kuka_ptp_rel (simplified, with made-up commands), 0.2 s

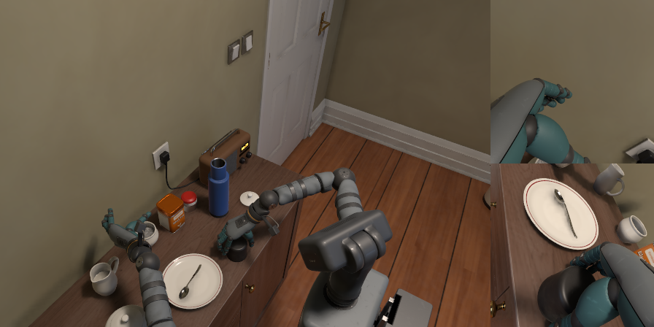R joints 100 65 -105 117 89 -46 3, 425 -145 43, 0 0 -100, 65 76 0, 86, tips 15 -4 125, 21 96 127, 4 99 125, -13 99 122, -28 100 105. L joints 87 29 -83 68 38 -22 130, 709 40 219, 48 -84 -24, -87 -50 0, 96, tips 15 12 123, 21 -106 124, 4 -106 125, -13 -107 122, -27 -101 104. Torso joints 663. Camera 39 518 1145, 36 -64 -68, -85 -52 4

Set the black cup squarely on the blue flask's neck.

R: GRIP(80.8)
R: SET_thumb({thumb_x 0.9, thumb_y 2.6, thumb_z 0.6})
R: SET_middle({middle_x 0.0, middle_y -3.7, middle_z 0.0})
R: SET_ring({ring_x 0.0, ring_y -3.7, ring_z 0.0})
R: SET_little({little_x 0.2, little_y -4.2, little_z 2.2})
